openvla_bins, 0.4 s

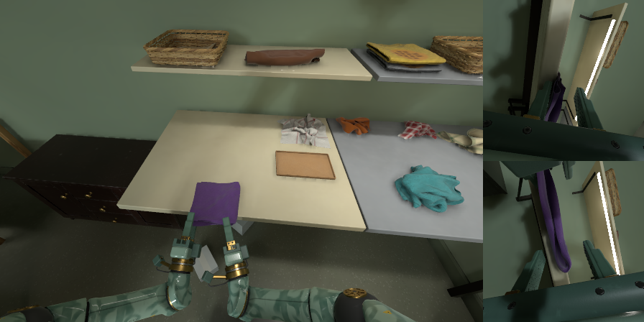R -47 207 619, -24 -81 53, -1 -54 -84, 59. L -161 188 623, 10 -85 51, -3 -52 -86, 35. Base. Head 6 46. Camera 1406, 0 -70 -72

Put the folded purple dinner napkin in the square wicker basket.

128 125 125 130 128 128 120 128 126 127 123 127 129 78 128 128 128 128 128
